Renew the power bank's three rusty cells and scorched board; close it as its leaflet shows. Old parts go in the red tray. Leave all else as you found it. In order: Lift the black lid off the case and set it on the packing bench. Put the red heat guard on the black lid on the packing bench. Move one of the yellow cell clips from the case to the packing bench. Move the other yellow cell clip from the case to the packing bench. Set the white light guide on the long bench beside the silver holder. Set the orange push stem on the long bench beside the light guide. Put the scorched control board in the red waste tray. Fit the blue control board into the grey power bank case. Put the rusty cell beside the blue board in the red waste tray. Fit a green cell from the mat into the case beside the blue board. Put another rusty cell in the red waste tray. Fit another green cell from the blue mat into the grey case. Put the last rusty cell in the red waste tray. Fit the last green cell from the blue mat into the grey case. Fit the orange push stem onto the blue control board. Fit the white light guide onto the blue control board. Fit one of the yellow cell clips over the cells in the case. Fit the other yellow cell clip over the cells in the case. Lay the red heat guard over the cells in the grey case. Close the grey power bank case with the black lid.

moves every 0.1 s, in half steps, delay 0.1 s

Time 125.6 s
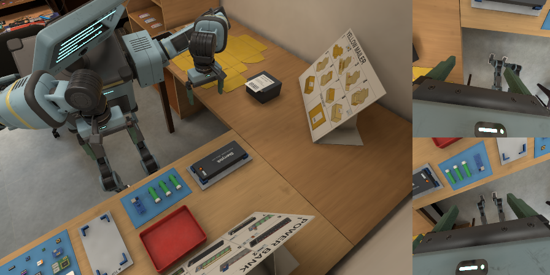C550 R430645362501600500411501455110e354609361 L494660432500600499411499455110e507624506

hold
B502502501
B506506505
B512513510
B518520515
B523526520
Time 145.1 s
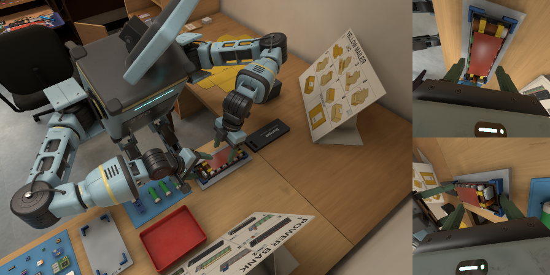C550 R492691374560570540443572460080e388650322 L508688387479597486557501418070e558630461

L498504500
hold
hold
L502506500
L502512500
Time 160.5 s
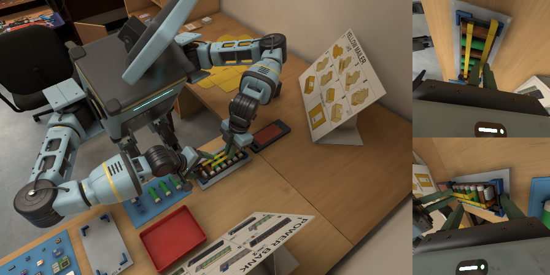C550 R493691375557574537439568459082e392648323 L516687385479597486557501418009e559632462

L602496537e514508557
L606500538502500500500e511510555
L608506538
L606508538
L606514538
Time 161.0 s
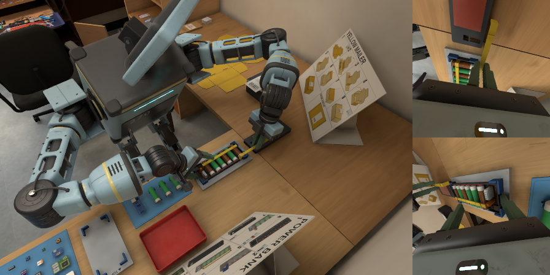C550 R493691375556574537439568459082e392648323 L542686394478597486557501418009e562634477

L604520536
L591528532e503512524
L574534526
L549532516500500500500
L526530511
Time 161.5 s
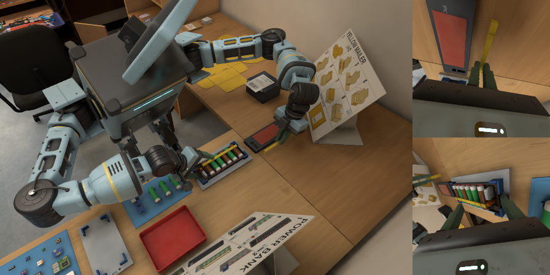C550 R493691375557574537439568459082e392648323 L564692402479597486557501418009e564639485

L513516504
hold
hold
hold
L504514501
L504524501
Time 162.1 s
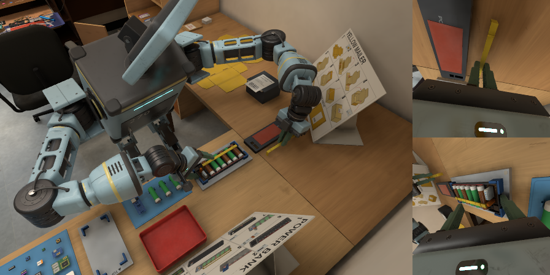C550 R493691375557574537439568459082e392648323 L566694403479597486557501418009e564641486

L504520501
L504508501500500502513
L504504501
hold
hold
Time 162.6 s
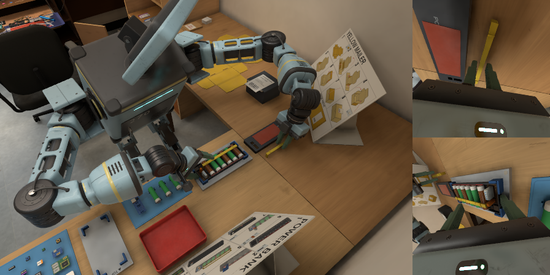C550 R493691375556574537439568459082e392648323 L566697403478597486557501418022e564642486

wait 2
L504492503
L502478502
L483468496
L460464491
L434466487
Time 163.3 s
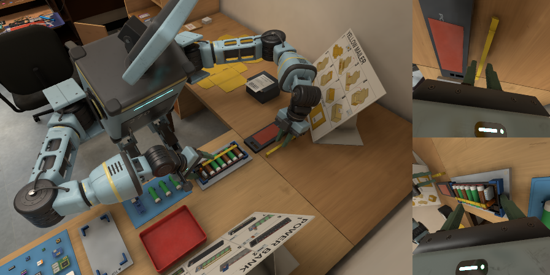C550 R493691375556574537439568459082e392648323 L564693402478597486557501418022e564640486

L415472483498500500500e496478488
L402482479e495476480
L400488479
L398494479
L398496479
